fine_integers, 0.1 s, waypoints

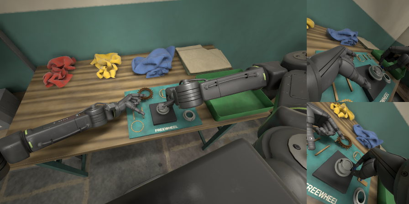R 395 -220 92, 0 0 -100, 98 -19 0, 4, tips 13 28 104, 13 53 105, 5 37 61, -8 34 54, -18 33 49. L 445 -120 78, -40 -85 -35, -90 43 0, 61, tips 13 11 103, 13 -89 104, 5 -37 63, -8 -33 56, -18 -33 50. Base. Head -23 54. Camera 121 -29 562, 53 -23 -81, -39 -92 0
39532,-22004,9169,24241,19958,45,381,1291,2835,10433,1279,5257,10538,538,3695,6054,-826,3390,5410,-1753,3255,4862,44454,-11963,7831,10726,-16852,7435,6083,1273,1059,10322,1285,-8882,10388,490,-3686,6274,-832,-3338,5574,-1815,-3255,5045,0,0,0,-3994,9491

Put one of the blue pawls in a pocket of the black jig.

39566,-21673,9291,24298,19912,55,281,1298,2815,10342,1272,5102,10436,535,3685,6032,-837,3412,5493,-1804,3254,4951,44493,-12066,7904,10821,-16975,7400,6111,1262,1029,10332,1375,-8899,10427,489,-3685,6264,-851,-3340,5564,-1777,-3251,5081,15,3,0,-3950,9481
